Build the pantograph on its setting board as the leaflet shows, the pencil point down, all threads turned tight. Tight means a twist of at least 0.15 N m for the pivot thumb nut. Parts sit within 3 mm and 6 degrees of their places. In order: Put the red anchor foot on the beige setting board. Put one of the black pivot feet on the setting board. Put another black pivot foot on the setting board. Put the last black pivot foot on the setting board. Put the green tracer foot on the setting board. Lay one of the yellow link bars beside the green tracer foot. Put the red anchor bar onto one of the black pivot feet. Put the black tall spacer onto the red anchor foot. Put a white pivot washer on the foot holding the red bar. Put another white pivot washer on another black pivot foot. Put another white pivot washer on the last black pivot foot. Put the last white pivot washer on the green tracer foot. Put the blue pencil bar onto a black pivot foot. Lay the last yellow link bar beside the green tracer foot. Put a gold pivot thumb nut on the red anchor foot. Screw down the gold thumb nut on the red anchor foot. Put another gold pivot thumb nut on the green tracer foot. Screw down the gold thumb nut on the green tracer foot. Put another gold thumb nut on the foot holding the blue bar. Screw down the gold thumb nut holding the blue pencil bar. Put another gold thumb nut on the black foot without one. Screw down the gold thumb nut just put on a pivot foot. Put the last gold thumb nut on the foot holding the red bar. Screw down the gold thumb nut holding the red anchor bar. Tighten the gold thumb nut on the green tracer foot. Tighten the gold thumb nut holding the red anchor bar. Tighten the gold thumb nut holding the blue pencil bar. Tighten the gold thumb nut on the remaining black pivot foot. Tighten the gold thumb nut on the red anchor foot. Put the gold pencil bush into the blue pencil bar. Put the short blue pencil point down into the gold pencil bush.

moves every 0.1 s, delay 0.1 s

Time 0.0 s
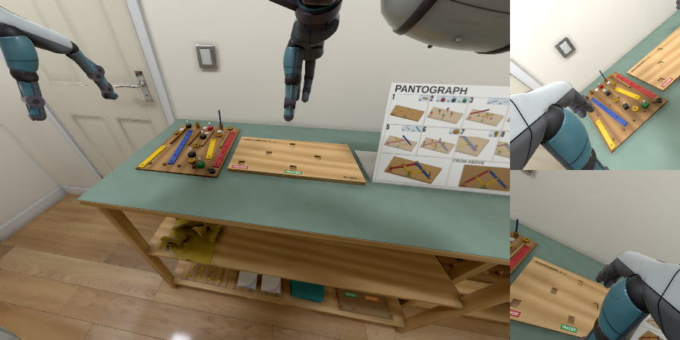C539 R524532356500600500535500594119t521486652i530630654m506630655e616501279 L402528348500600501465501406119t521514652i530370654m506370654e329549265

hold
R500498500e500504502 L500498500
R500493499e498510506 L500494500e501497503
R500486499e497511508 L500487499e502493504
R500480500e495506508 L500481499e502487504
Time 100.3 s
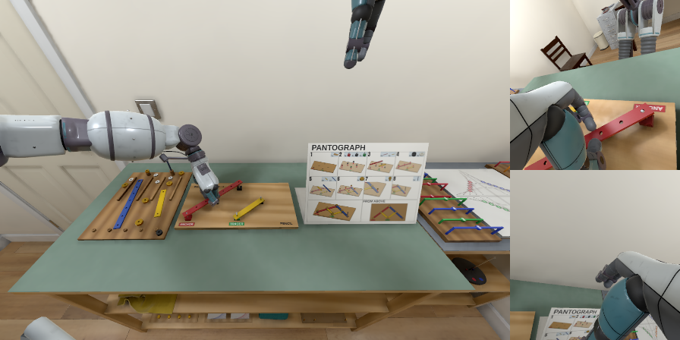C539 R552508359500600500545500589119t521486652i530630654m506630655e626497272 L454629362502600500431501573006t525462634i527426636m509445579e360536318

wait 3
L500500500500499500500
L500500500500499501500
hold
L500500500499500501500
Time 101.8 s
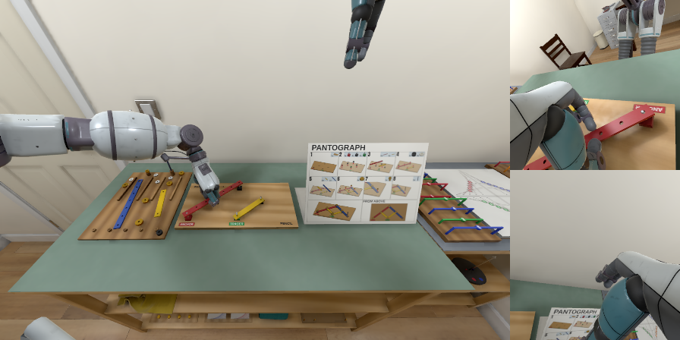C539 R552508359500600500545500589119t521486652i530630654m506630655e626497272 L454630362499600499430500572007t524462634i527426636m509444578e361536319

L501514500499501502500
L501510500
L500508499
hold
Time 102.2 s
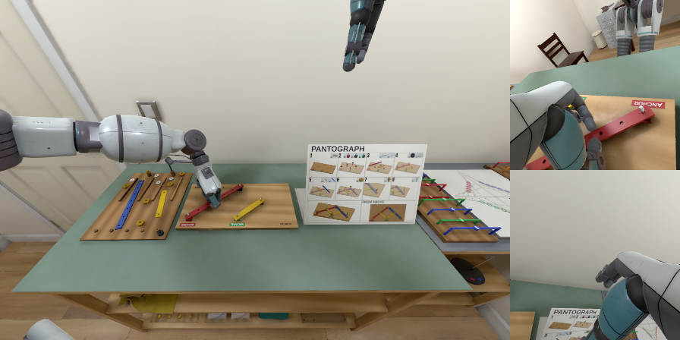C539 R552510359500600500545500589119t521486652i530630654m506630655e626498272 L455636363497600498431500572007t524462634i527426636m509444578e364538322

hold
hold
hold
L500500500500499500500t500496498i500504498
Lt499500500i500501500
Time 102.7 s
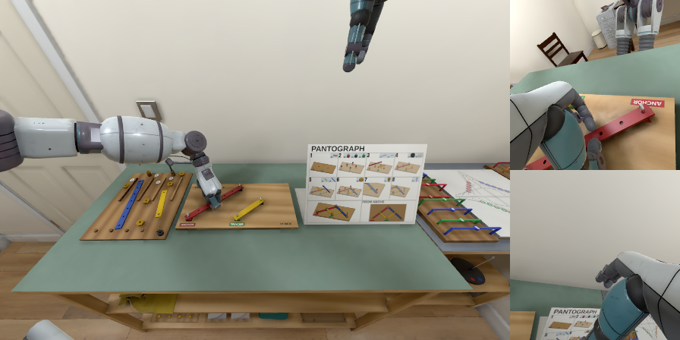C539 R552510359500600500545500589119t521486652i530630654m506630655e626498272 L455636363497600498431500572007t524462634i527426636m509444578e364538322

Lt500501500i500499500
hold
Lt500502500i500498500
L500498500t500503500i499495500m500501504
L498488499500499500500t500505500i499493500m500501507
L493477496500496500500t500503500m500500507
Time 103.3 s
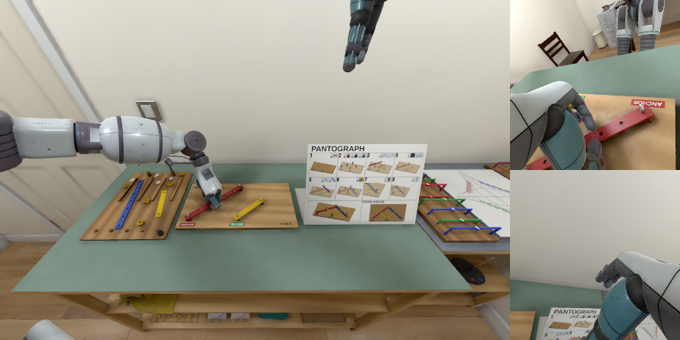C539 R552510359500600500545500589119t521486652i530630654m506630655e626498272 L454635363497600498430500572012t524465634i526421636m509445582e363538321

L479473486500486499500m500500508
L465477476500476499500m500500507
L455485470501470498500m500501506
L454491468501469498500
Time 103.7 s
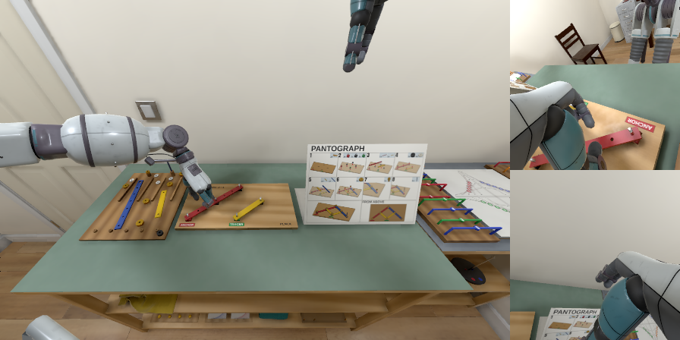C539 R552510359500600500545500589119t521486652i530630654m506630655e626498272 L443625355499600498413500550015t524467634i526418636m509445591e346539301

L455498468501468498500m500500502
L457501469500468498500
L457506470500469499500
L456510470501469499500
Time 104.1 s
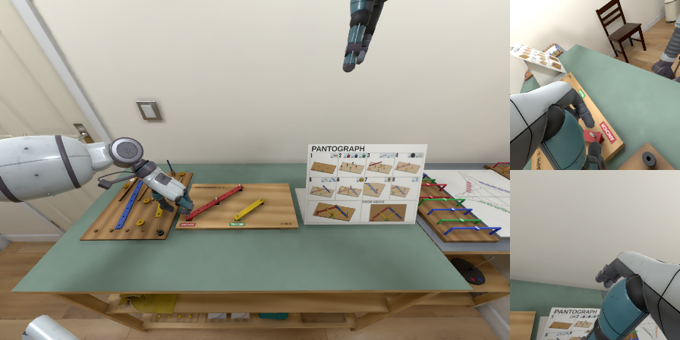C539 R552510359500600500545500589119t521486652i530630654m506630655e626498272 L425625343502600499400502508015t524467634i526418636m509446593e330545267

L462516473501473500500
L475520482501482500500
L489518492500492500500
L497511499
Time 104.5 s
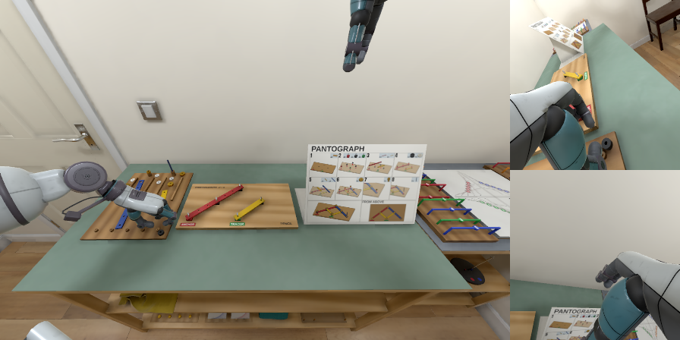C539 R552509359500600500545500589119t521486652i530630654m506630655e627498273 L415632335502600501402502481015t524467634i526418636m509446593e326547247

L500504501500500500500
hold
hold
hold
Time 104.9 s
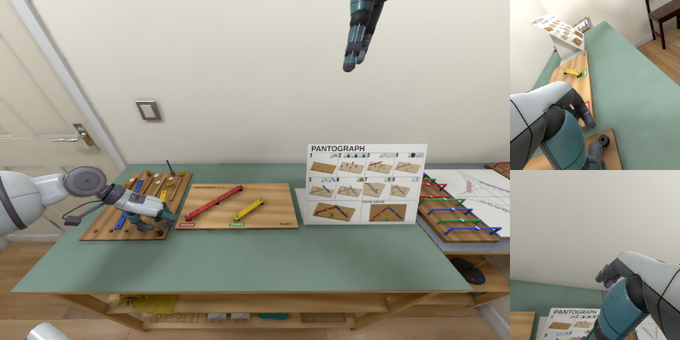C539 R552510359500600500545500589119t521486652i530630654m506630655e626498272 L414633335502600501402502481015t524467634i526418636m509446593e325547246

hold
L500509498
L500516495500500501500
L500518495
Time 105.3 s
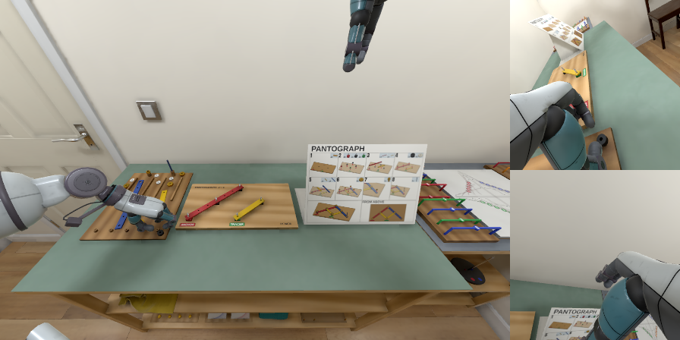C539 R552510359500600500545500589119t521486652i530630654m506630655e626498272 L414636334502600501402502481015t524467634i526418636m509446593e325546246

L500513498
L500508500
hold
hold
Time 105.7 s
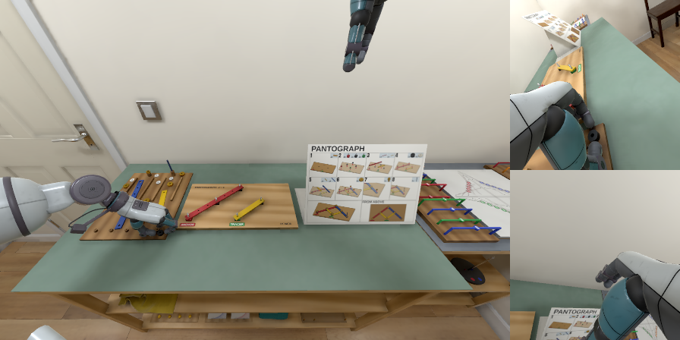C539 R552510359500600500545500589119t521486652i530630654m506630655e626498272 L414640333501600501402501481015t524467634i526418636m509446593e326546248

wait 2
Lt500498500i500502500
Lt501495500i501505500
Li501505500
Li500505500
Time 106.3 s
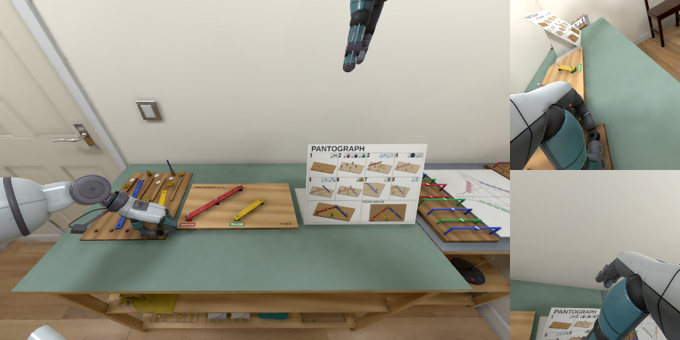C539 R552510359500600500545500589119t521486652i530630654m506630655e626498272 L414640333501600501402501481009t524463634i527422636m509446593e326546248

Lt500498500i500505500
Li501505500
Lt500498500i501506500
Lt500501499i500502499
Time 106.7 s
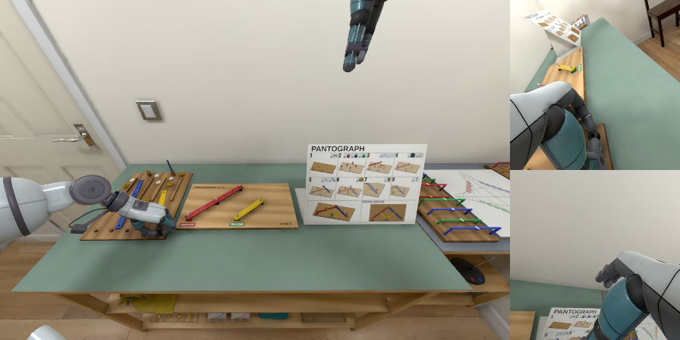C539 R552510359500600500545500589119t521486652i530630654m506630655e626498272 L414640333501600501402501481006t524462634i527426636m509446593e326546248

Lt500498498i500502498m500500497
Lt501495497i501504497m500501496
hold
Lt501494498i501506498m500500496
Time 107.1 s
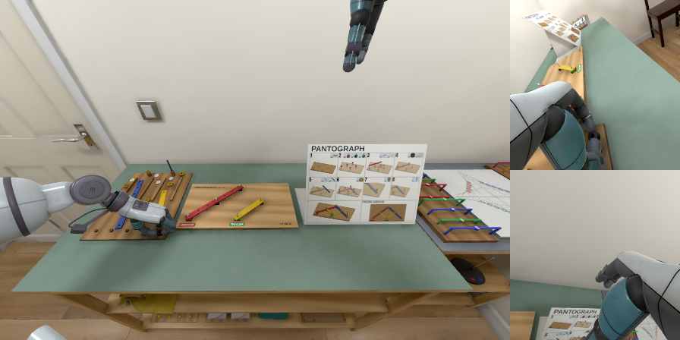C539 R552510359500600500545500589119t521486652i530630654m506630655e626498272 L414640333501600501402501481005t525461633i527427635m509446589e326546248

Lm500500496
Lm500500496
Lm500500496
hold
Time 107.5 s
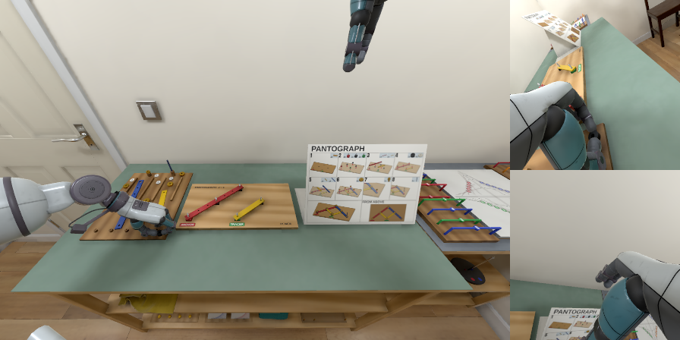C539 R552510359500600500545500589119t521486652i530630654m506630655e626498272 L414640333501600501402501481004t525461633i527428636m509446584e326546248

L500494500m500500496
L500483500
L504469503m500499497
L511459509e500501501
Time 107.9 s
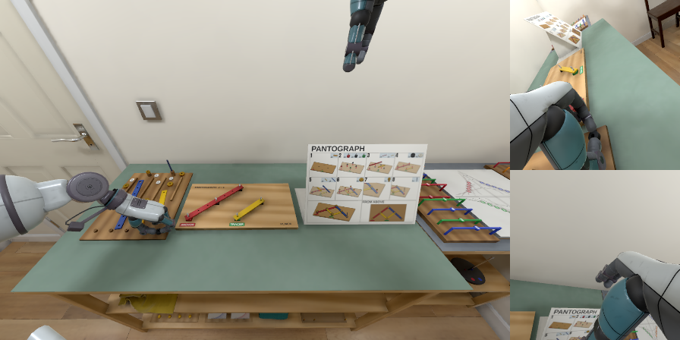C539 R552510359500600500545500589119t521486652i530630654m506630655e626498272 L415634334501600501402502481004t525461633i527428636m509446581e325545246

L523461518e502501519
L536473529e507499543
L544488535e511495559
L545502536e515495563
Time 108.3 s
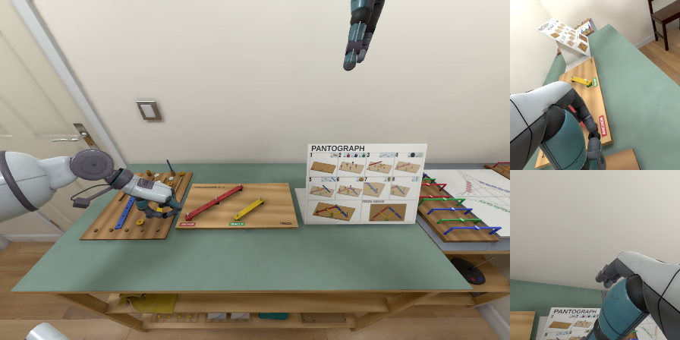C539 R552509359500600500545500589119t521486652i530630654m506630655e626497272 L427621344501600501402501481005t525461633i527428636m509445580e328544260

L535512528
L521517516
L507516505
L501509500
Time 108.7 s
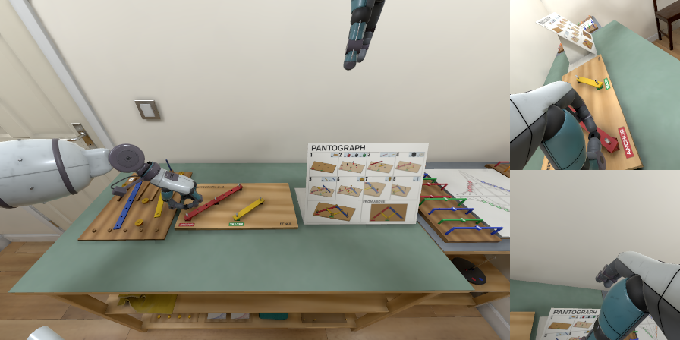C540 R552509359500600500545500589119t521486652i530630654m506630655e626497272 L437626351501600500402501481005t525461633i527428636m509445580e332543274

L499503500501500500500
hold
hold
L499500495502500499500
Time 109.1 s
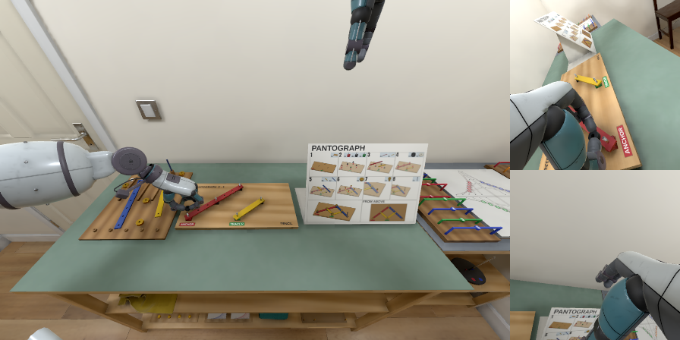C539 R552509359500600500545500589119t521486652i530630654m506630655e626497272 L437627351501600501402501481005t525461633i527428636m509445580e332543275

L498500489503500499500
L498502489
L499504495501500499500
L500506499
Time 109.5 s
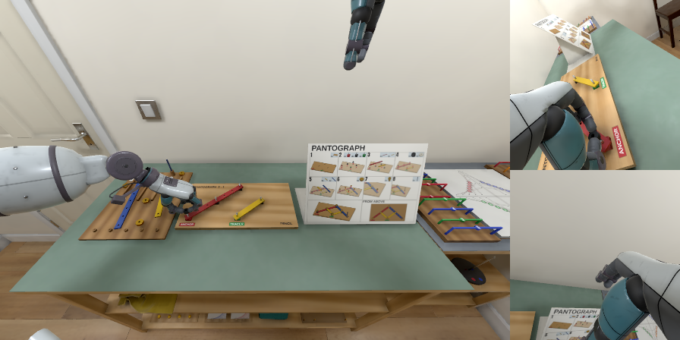C539 R552509359500600500545500589119t521486652i530630654m506630655e626497272 L436628349502600504402503481005t525461633i527428636m509445580e331543271

L500506501
L501504501
hold
L500500499
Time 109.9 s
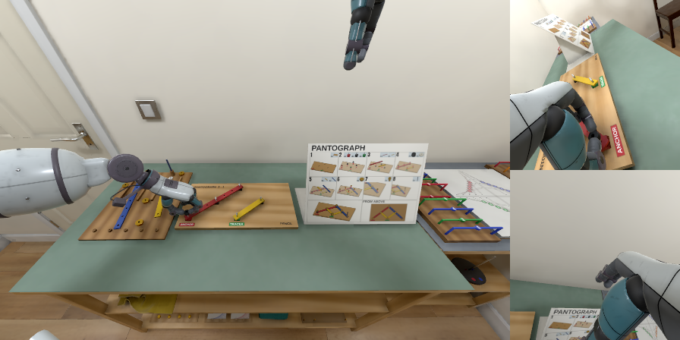C539 R552509359500600500545500589119t521486652i530630654m506630655e626497272 L436630348503600504402503481005t525461633i527428636m509445580e331543271

hold
hold
L500505500
L500510500
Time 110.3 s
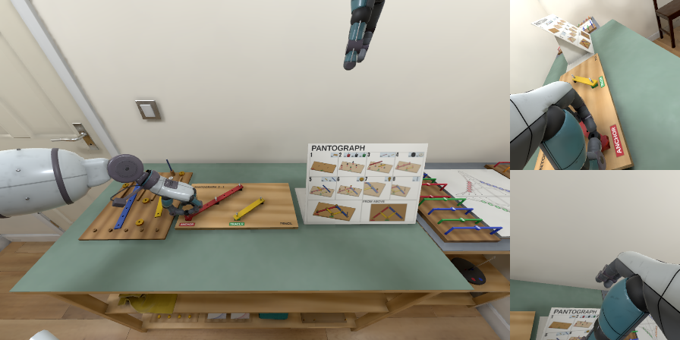C539 R552509359500600500545500589119t521486652i530630654m506630655e626497272 L436630348503600504402503481005t525461633i527428636m509445580e331543271

L499511500
L499508500
hold
hold
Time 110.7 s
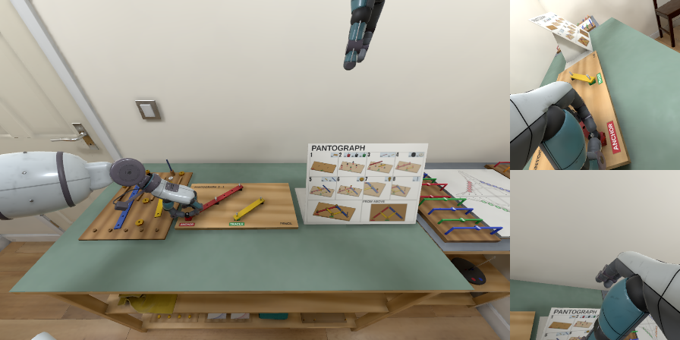C539 R552509359500600500545500589119t521486652i530630654m506630655e626497272 L436633348503600504402503481005t525461633i527428636m509445580e331543272

L501500500
hold
hold
L500500500500499500500t500497499i500503498
Lt499500500i500501500
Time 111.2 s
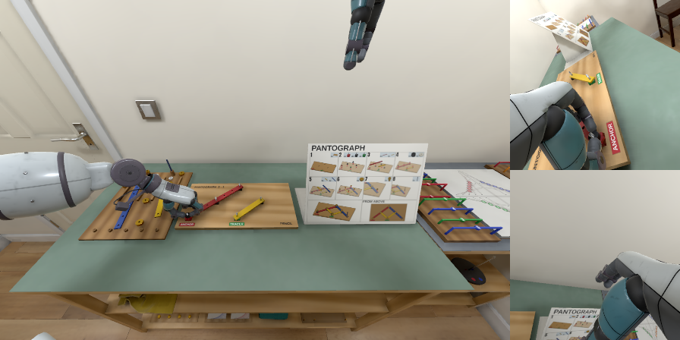C539 R552509359500600500545500589119t521486652i530630654m506630655e626497272 L436634348503600504402503481005t525461633i527428636m509445580e331543272

Lt500501500i500499500
hold
Lt501501500i500499500
L499498501t500501500i500499500
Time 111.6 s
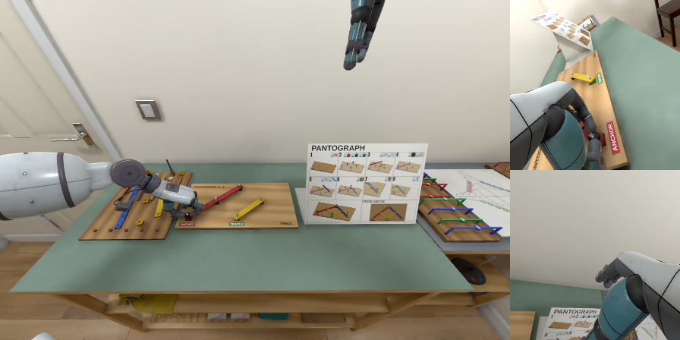C539 R552509359500600500545500589119t521486652i530630654m506630655e626497272 L436633348503600504402503480007t524463633i527426636m509445580e331543272

L496487504500498500500t500505500i499494500m500500501
L490477509500494500500t500507500i499490499m500501506
L475475522500485499500t500504500i499492499m500500507
Re500500500 L460482536500476499500t499500500m500500508e493503477
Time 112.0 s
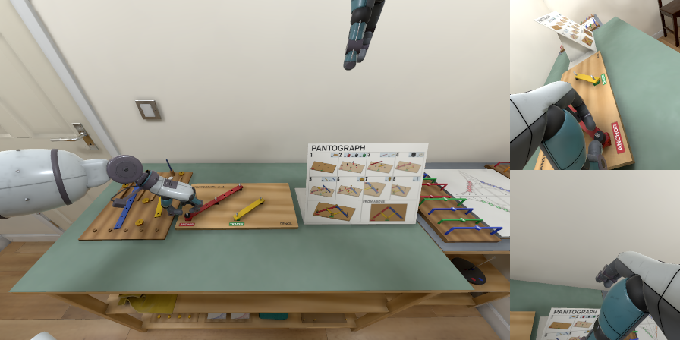C539 R552509359500600500545500589119t521486652i530630654m506630655e626497272 L434628350502600504403503475016t525468633i526419635m509446583e330543268

L450490546500469498500t500497500m500500507e494503479
L447495550500467498500t500498500m500500506e496502485
L445499551501466499500i500501500e498499492
L445501551501465499500e499499498
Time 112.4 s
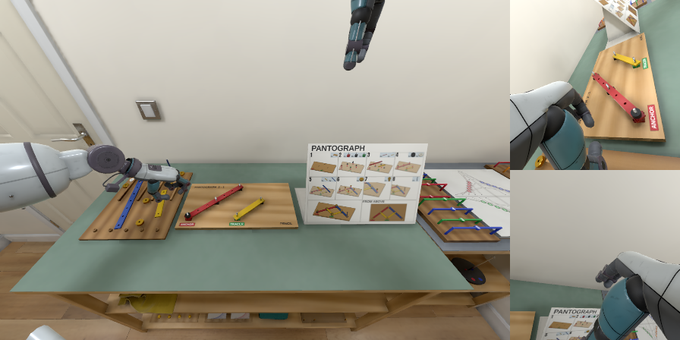C539 R552509359500600500545500589119t521486652i530630654m506630655e626497272 L414624369504600505422506438015t524467633i526417635m509446592e328544262

L445502551501465499500e501499503
L446503550502465499500e502499509
L448508549502467500500e505500513
L453514544502470500500e506500518
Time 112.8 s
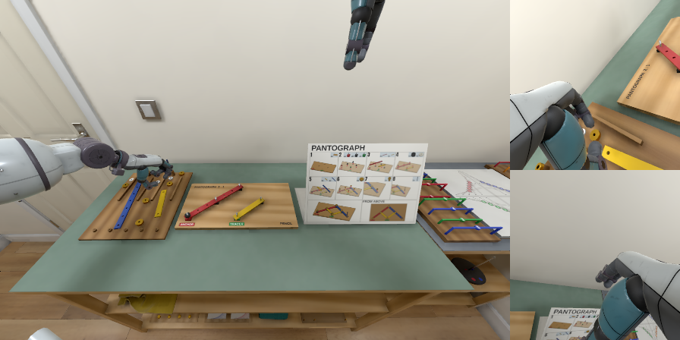C539 R552509359500600500545500589119t521486652i530630654m506630655e626497272 L392624388503600507459507409015t524467633i526418635m509445592e329543265

L466521532501478501500e506500518
L481523518502487501500e505500514
L493517507e503501508
hold
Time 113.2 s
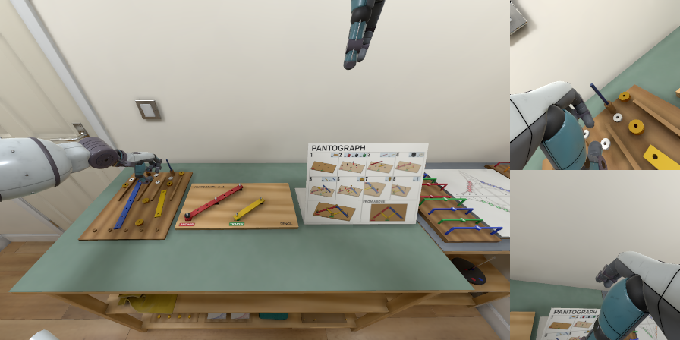C539 R552509359500600500545500589119t521486652i530630654m506630655e626497272 L380632399502600508484508402015t524467633i526418635m509445592e331543270

hold
hold
hold
L503508498499499501500t500497500i500503500
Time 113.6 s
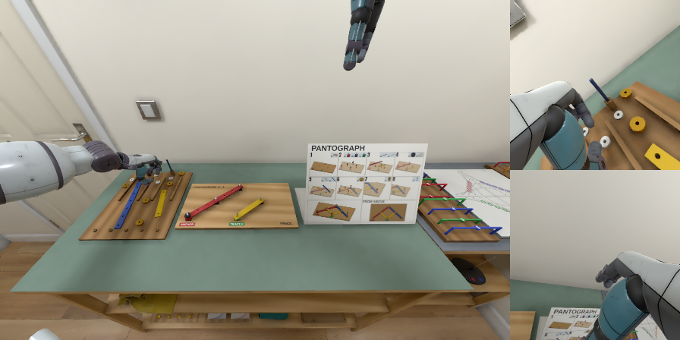C539 R552509359500600500545500589119t521486652i530630654m506630655e626497272 L380633400501600509484509402015t524467633i526418635m509445592e331544271

L506516496498499502500t500499500i500501500
L506518496t500497499i500503499m500500498
L504514499t500499500i500501500m500500501
L501508500500500501500t500501500m500500501
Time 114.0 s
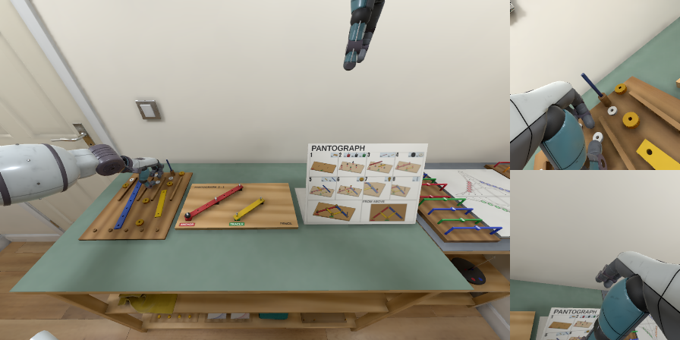C539 R552509359500600500545500589119t521486652i530630654m506630655e626497272 L382638398500600507485507401011t524464633i526420635m509445592e331544273

Lt500498499i500503499m500500499
Lt500499500i500500501m499500500
Li500501500
Lt500497500i500503500m500500498
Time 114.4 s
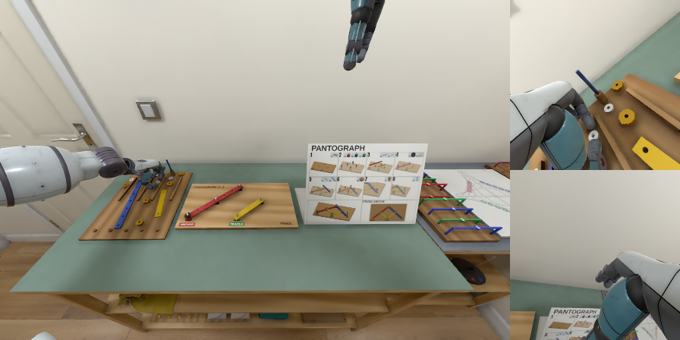C539 R552509359500600500545500589119t521486652i530630654m506630655e626497272 L382639398499600507485507401009t525463632i526421635m508445592e332544274

Lt499499501i500502500m500500501
Lt500496501i501504501
Li501504501m500500502
Lt500496500i501505500
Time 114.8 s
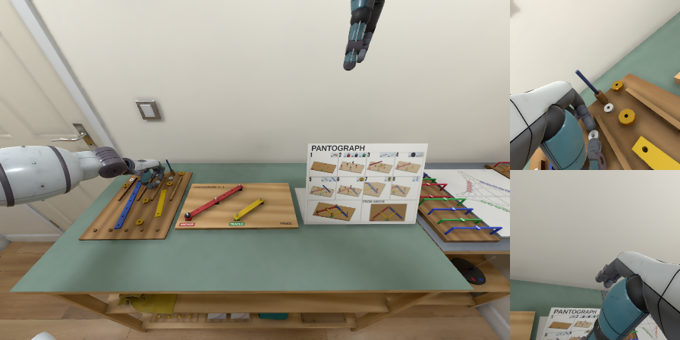C539 R552509359500600500545500589119t521486652i530630654m506630655e626497272 L382639398499600507485507401006t524461633i527424636m508446593e332544274

Lt500496500i500506500
Lt500499499i500502499m500500499
Lt500497498i500503498m500500496
hold
